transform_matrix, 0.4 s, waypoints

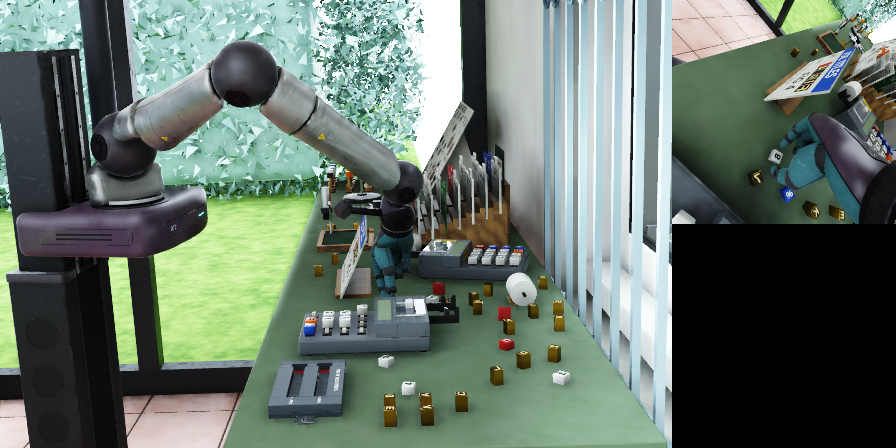R 500 122 28, 7 -14 -99, -42 89 -16, 18, tips 15 23 124, 15 69 126, 6 44 74, -10 40 66, -21 39 59. Base. Camera 828 -1436 501, -25 95 -21, 97 25 -5
matrix: -0.904 -0.422 0.069 0.500 -0.427 0.893 -0.143 0.122 -0.001 -0.159 -0.987 0.028; gripper: 0.018; thumb: 0.015 0.023 0.124; index: 0.015 0.069 0.126; middle: 0.006 0.044 0.074; ring: -0.010 0.040 0.066; little: -0.021 0.039 0.059
base: 0.000 0.000 0.000

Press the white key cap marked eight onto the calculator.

matrix: -0.904 -0.423 0.070 0.500 -0.429 0.892 -0.144 0.122 -0.002 -0.160 -0.987 0.018; gripper: 0.007; thumb: 0.015 0.030 0.124; index: 0.016 0.057 0.126
